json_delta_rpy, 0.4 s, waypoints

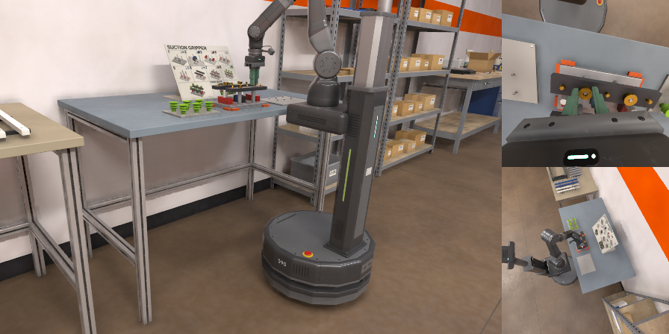R 351 156 966, 0 0 -100, -25 97 0, 25. Base. Camera -880 1415 1153, 66 -68 -33, -70 -71 5

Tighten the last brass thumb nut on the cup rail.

{"arm": {"position": {"x": 0.0, "y": -0.3, "z": -0.3}, "rotation": {"roll": 0.0, "pitch": 0.0, "yaw": -51.3}, "grip": 0.00}, "base": {"forward": -0.1, "left": 0.0, "turn_left": 0.0}}
